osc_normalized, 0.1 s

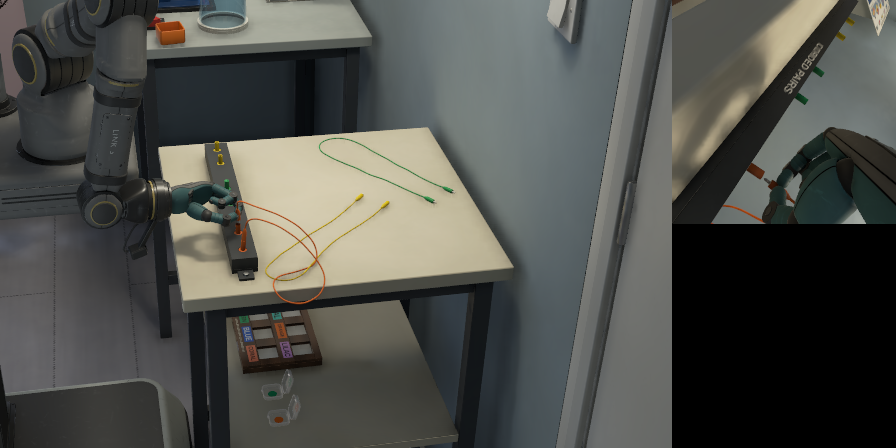R 325 -216 61, 85 -48 -21, 51 86 8, 0, tips 15 30 91, 16 44 92, 5 38 52. Base. Camera 140 -1699 965, 19 83 -52, 98 -21 3

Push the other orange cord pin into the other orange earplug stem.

[0.000, 0.000, 0.000, 0.000, 0.000, 0.000, 1.00, 0.000, 0.000, 0.000, 0.000, 0.000, 0.000, 0.000, 0.000, 0.000, 0.000, 0.000, 0.000]
